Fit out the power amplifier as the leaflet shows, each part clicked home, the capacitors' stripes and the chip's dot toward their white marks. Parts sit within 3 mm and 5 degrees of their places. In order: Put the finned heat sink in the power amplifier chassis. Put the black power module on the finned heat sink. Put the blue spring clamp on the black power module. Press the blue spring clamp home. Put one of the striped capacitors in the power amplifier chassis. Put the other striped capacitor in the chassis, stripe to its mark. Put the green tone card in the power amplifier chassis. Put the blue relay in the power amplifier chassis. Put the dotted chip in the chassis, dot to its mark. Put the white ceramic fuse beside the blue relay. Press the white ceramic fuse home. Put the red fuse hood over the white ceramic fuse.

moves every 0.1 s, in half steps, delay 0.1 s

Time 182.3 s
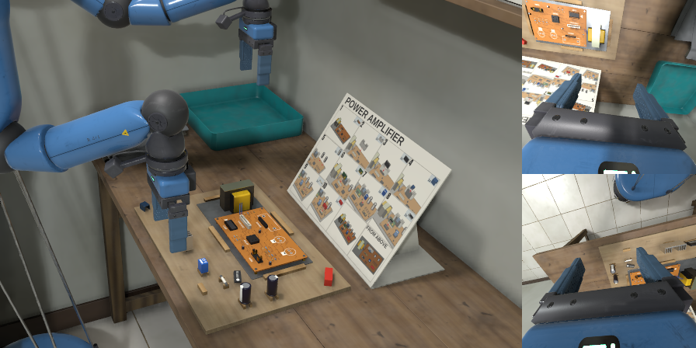C530 R465667486500600500461500592094e391634502 L502639609500600500461500592094e424599604

hold
B503495502
B509485508
B516474513
B518470515
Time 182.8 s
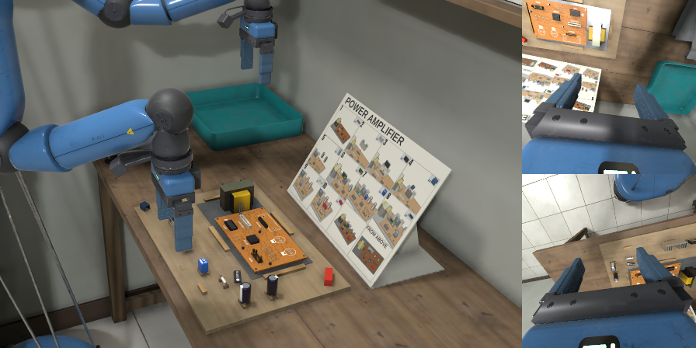C530 R469666486501600500459501591094e394634500 L503638609501600500459501591094e426599603

B515475512
B507488506
hold
hold
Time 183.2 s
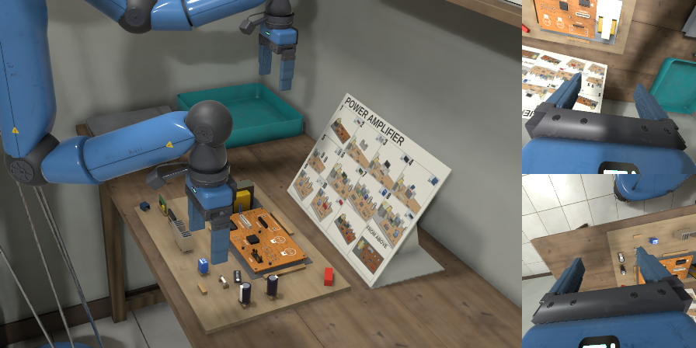C530 R483669480499600501457499590094e405634494 L514640605499600501457499590094e434598598

hold
hold
hold
hold
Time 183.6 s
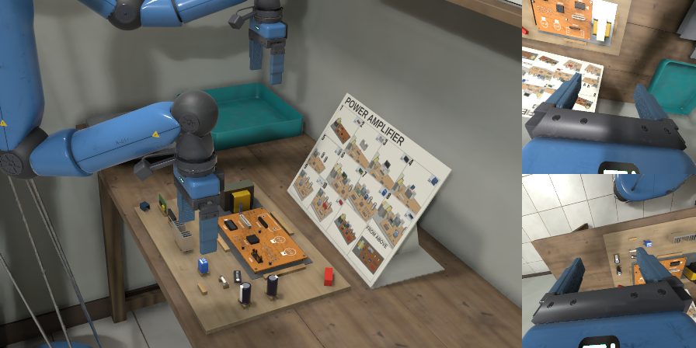C530 R478666484501600499457501590094e404634495 L508638608501600500457501590094e433599599

hold
hold
hold
hold
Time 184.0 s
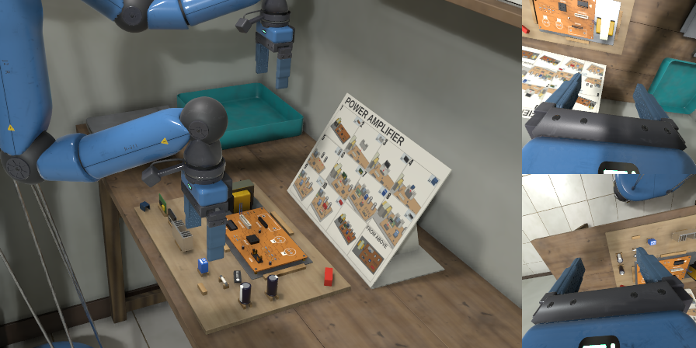C530 R481668482500600500457500590094e405634495 L511639606500600500457500590094e433598599

R497506501e500508500 L496508502e500510500
R504526498e500524500 L504526498e500526500
R505542496e500538500 L506542495e500538500
R504550498e497542501 L505548496e500542500
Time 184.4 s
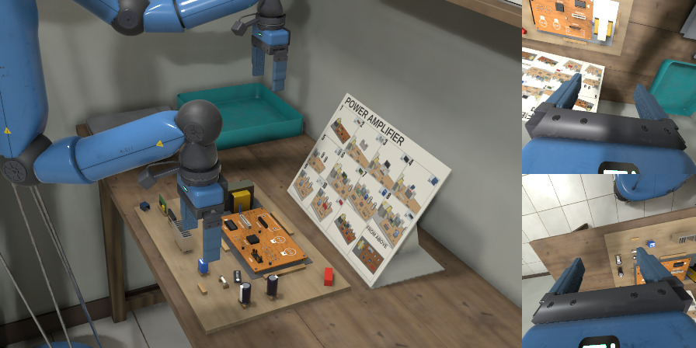C530 R479671483500600500457500590094e405636495 L510643607500600500457500590094e433601599

R500550500e497540501 L500548500e498542499
R496540502e497540501 L496540502e500540500
R496528502e503540499 L496530502e500538500
R499514502e504530501 L497516501e502528501
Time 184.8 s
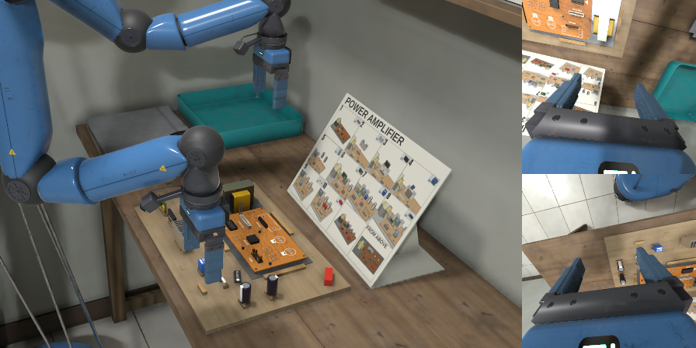C530 R480681482500600500457500590094e404646495 L511653607500600500457500590094e433610599

L500504500
hold
hold
hold
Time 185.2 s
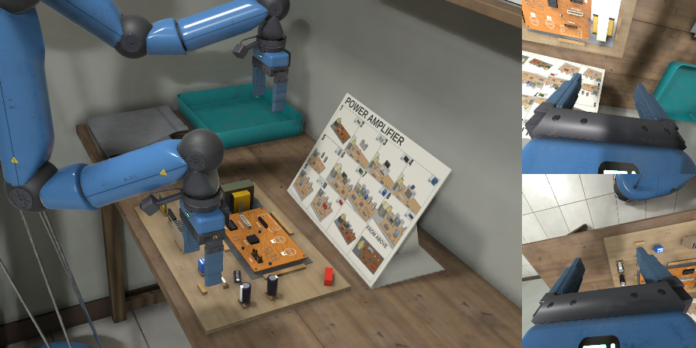C530 R480682482500600500457500590094e405649495 L511654607500600500457500590094e433614599

R491508523500500500488 L497500508
R485516550 L497500515500498500500
R479522576 L495498528500494500500
R476528591 L493498541500492500500
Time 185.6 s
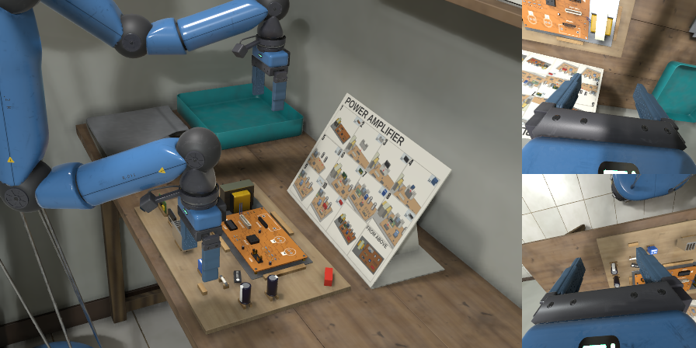C530 R478685490500600500457500590086e402649495 L510654609500600500456500590094e433614600

R475532599 L492500550500490500500
R474532601 L492500553500490500500
R473532598 L490500554500490500500
R473532598 L488500552500488500500
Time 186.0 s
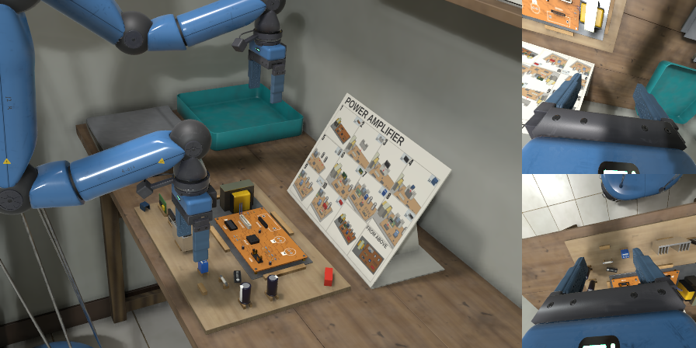C530 R472692512500600499457501590082e397649492 L508654620500600500449500586094e432614605

R474530601 L487500554500488500500
R475530599 L487500554500490500500
R477530593502498501500 L485500553500490500500
R479526583 L483500552500490500500
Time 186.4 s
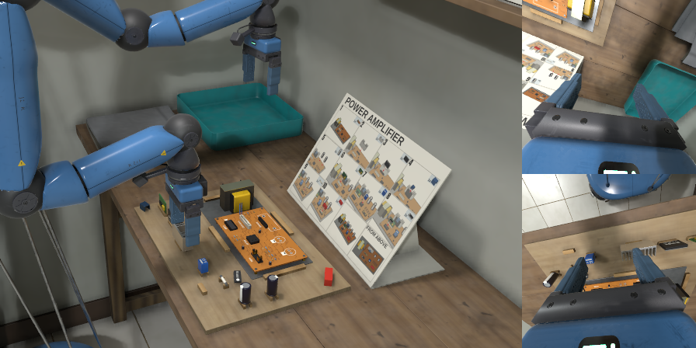C530 R467699534500600499457501590082e400649489 L506654632500600500442500581094e431614611

R485518560 L483500552500490500500
R492510536 L482498551500490500500
R496504517 L482498546503490499500
R498502506 L484498540503490499500
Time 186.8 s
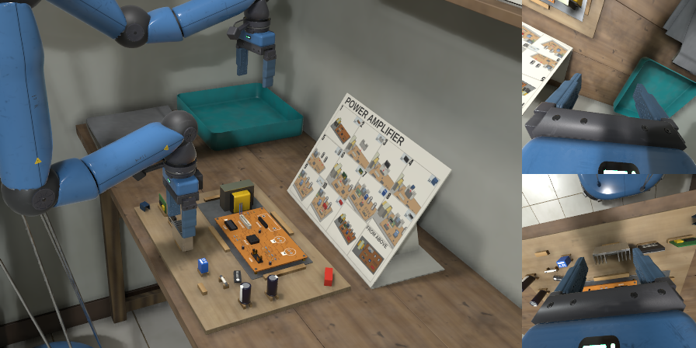C530 R464703545500600499456501590082e405649492 L502654644500600500436500577094e429614616

R501502503 L488500528500494500500
R503504502 L492500519500496500500
L496500509
L499500502500500500500
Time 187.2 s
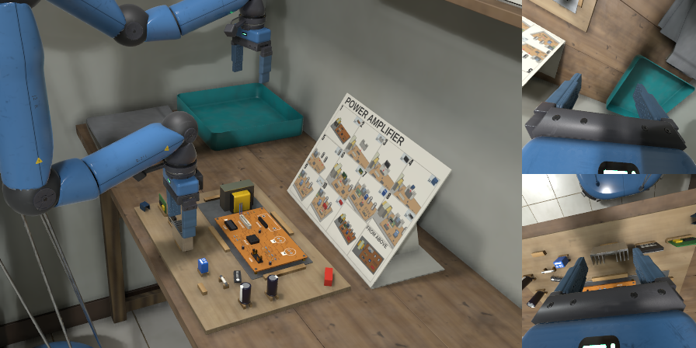C530 R464703546500600500456500590082e405649492 L499654650500600500432500573094e428614619

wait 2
L500498500
hold
R501500498
hold
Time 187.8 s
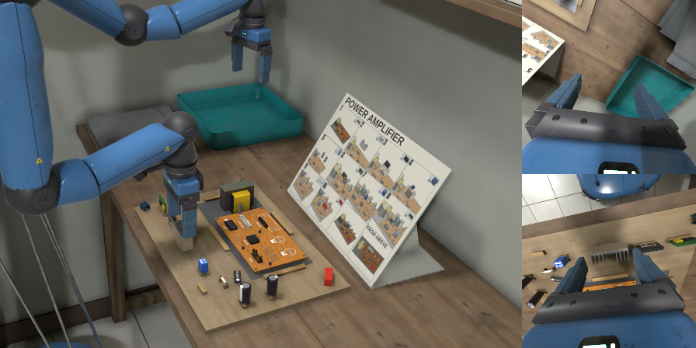C530 R464703546500600500456500590082e405649492 L500654650500600500432500574094e428614620

hold
hold
R498518499
R499536502
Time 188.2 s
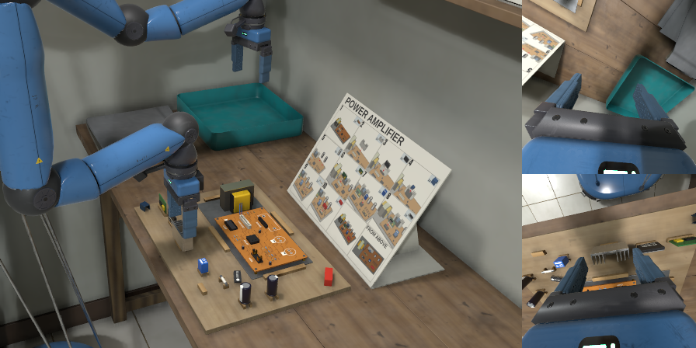C530 R464704546500600500456500590082e405649492 L500654650500600500432500574094e428614620

R499534502
R500522500
R500512500
hold
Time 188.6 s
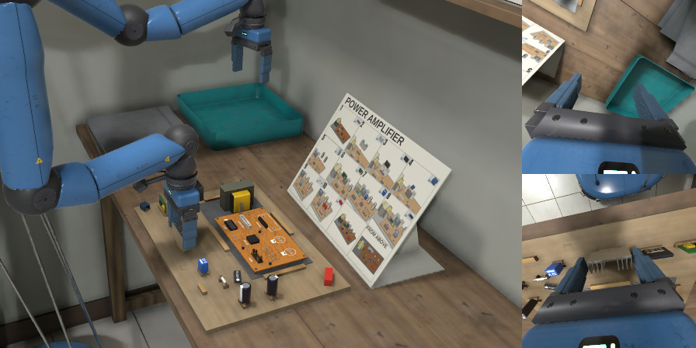C530 R464711546500600500456500590082e405649492 L500654650500600500432500574094e428614620

hold
R498498499500500500476
hold
R500500500
hold
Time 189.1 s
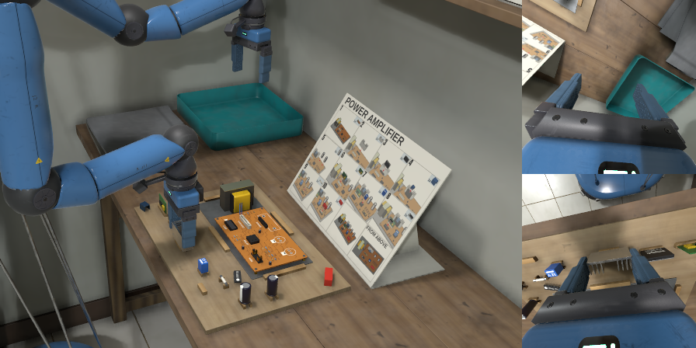C530 R464711546500600500456500590070e405649492 L500654650500600500432500574094e428614620

hold
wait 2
R500490500
R503480502
R519472508
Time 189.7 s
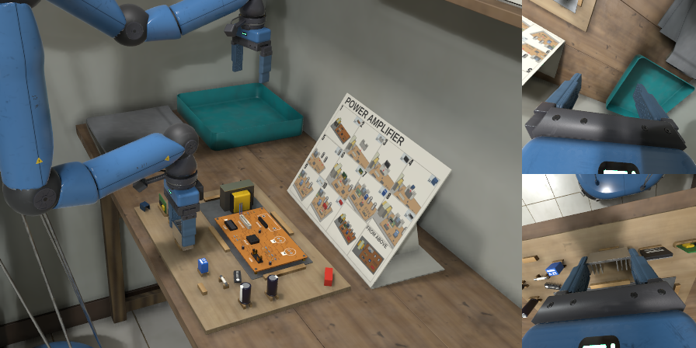C530 R464709546500600500456500590070e405649492 L500654650500600500432500574094e428614620

R540468516
R565474528
R586484538
R595490542
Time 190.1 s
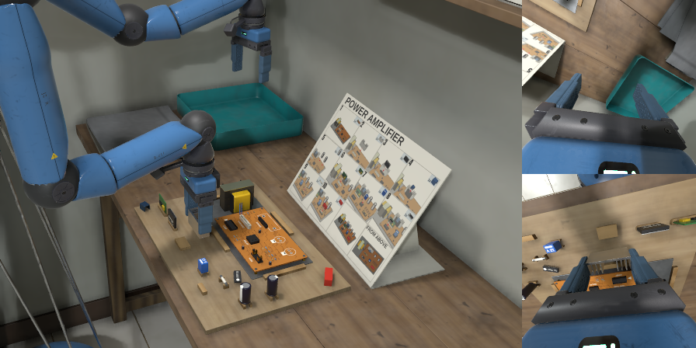C530 R475704551500600500456500590070e412649498 L499654650500600500432500574094e428614620

R598492541
R598492541
R594494541
R586496538
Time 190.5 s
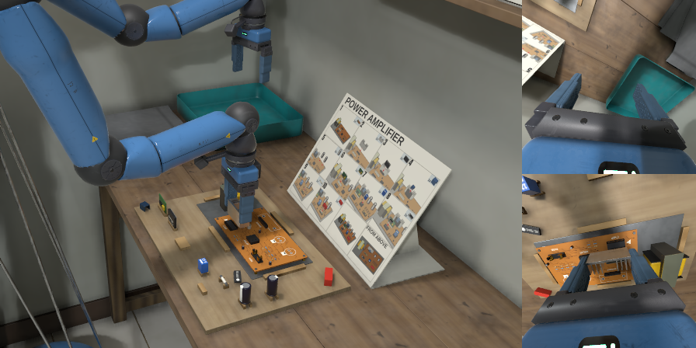C530 R497702560499600499456500590070e431645511 L500654650500600500432500574094e428614620

R576500534
R554504523
R531506512
R511504505
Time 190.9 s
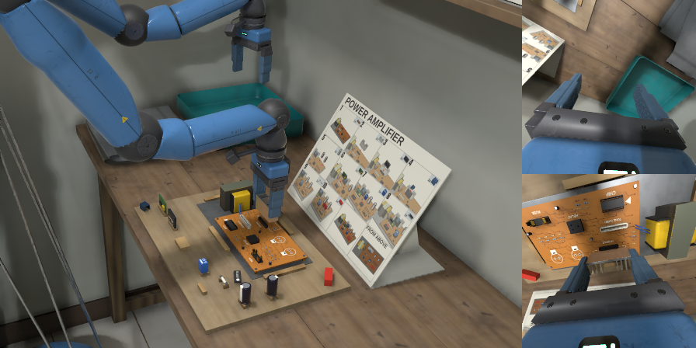C530 R512703566499600499456500590070e446636521 L500654650500600500432500574094e428614620

R502502501
R500504500
R500506500
hold
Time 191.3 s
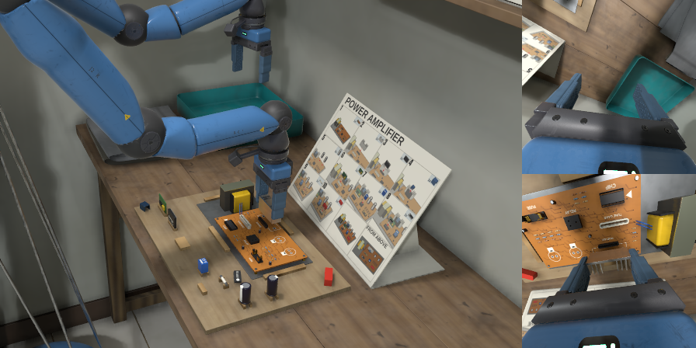C530 R513704566500600500456500590070e448635522 L499654650500600500432500574094e428614620

hold
hold
hold
R497504501
R499510502
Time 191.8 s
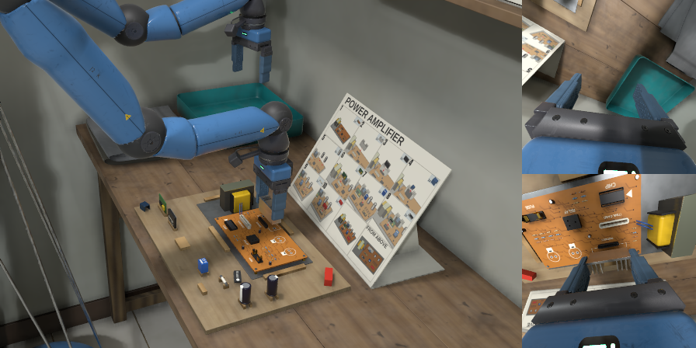C530 R513705566500600500456500590070e448635522 L500654650500600500432500574094e428614620

R499510502
R500510500
R500510500
R500508500
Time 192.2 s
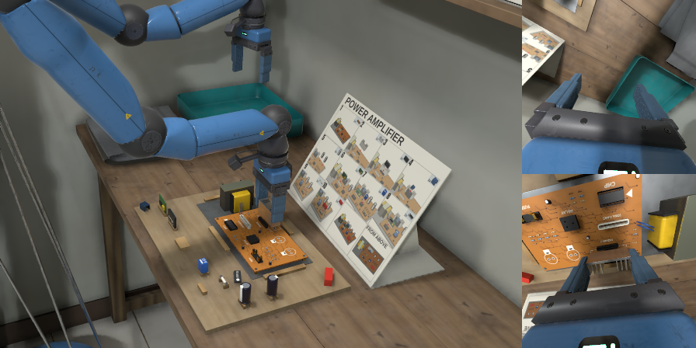C530 R513707567500600500456500590070e448635522 L500654650500600500432500574094e428614620

R500508500
R498508499
R498508499
R498512499
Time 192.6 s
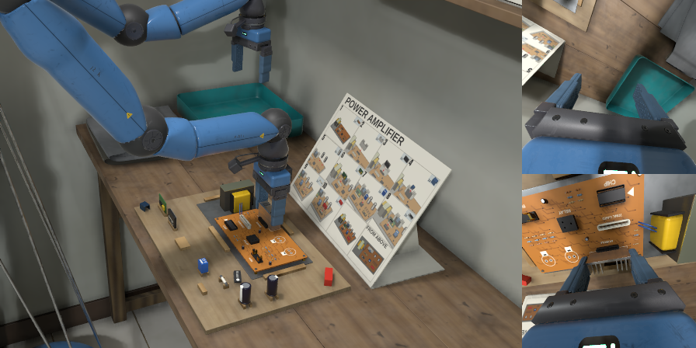C530 R513709567500600500456500590070e449635523 L499654650500600500432500574094e428614620

R498518499
R498520499
R498522499
hold
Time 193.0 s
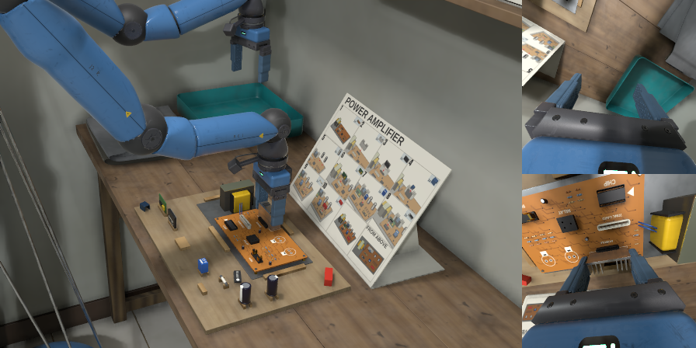C530 R513709567500600500456500590070e449634523 L499654650500600500432500574094e428614620

hold
R498510499
R498500499500500500510
hold
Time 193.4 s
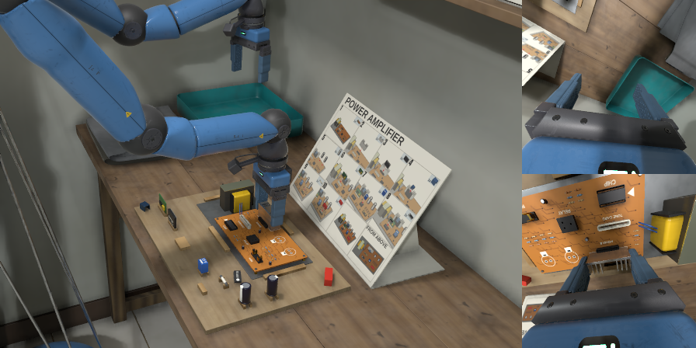C530 R513709567500600500456500590070e449634523 L499654650500600500432500574094e428614620

R498498499
hold
hold
hold
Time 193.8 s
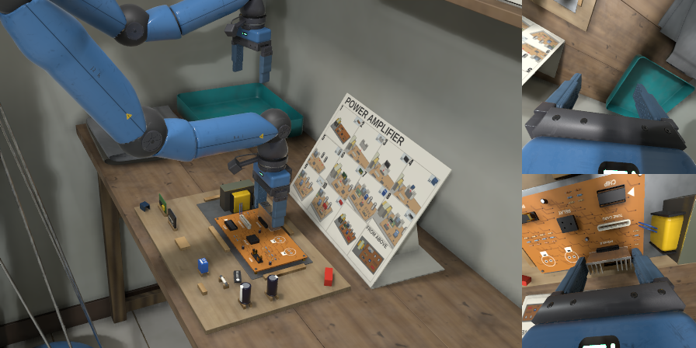C530 R513709567500600500456500590080e448635522 L500654650500600500432500574094e428614620

hold
hold
hold
R500474500
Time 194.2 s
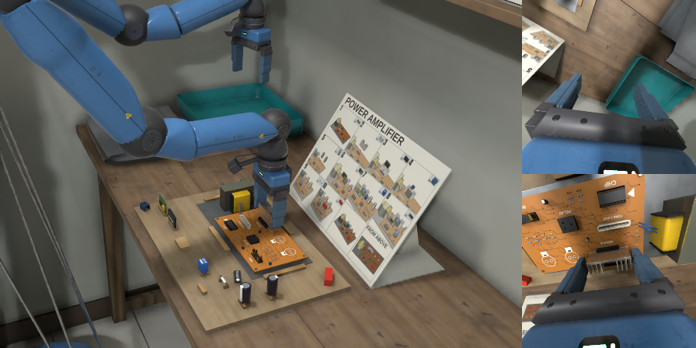C530 R513709567500600500456500590080e448635522 L500654650500600500432500574094e428614620

R496452499500500500477
R480454498
R461466497
R435480496
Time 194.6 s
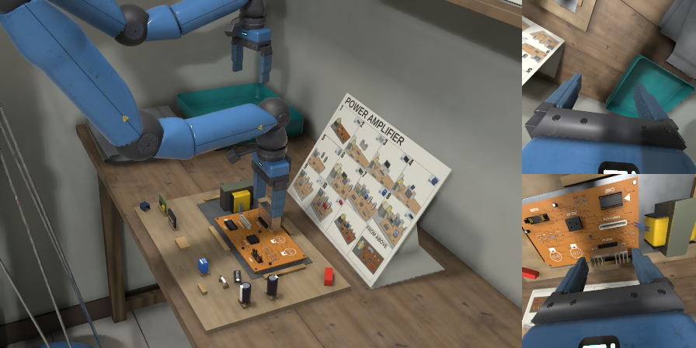C530 R511701566500600500456500590080e446637521 L500654650500600500432500574094e428614620

R410490496
R399498495
R397502494
R398504493
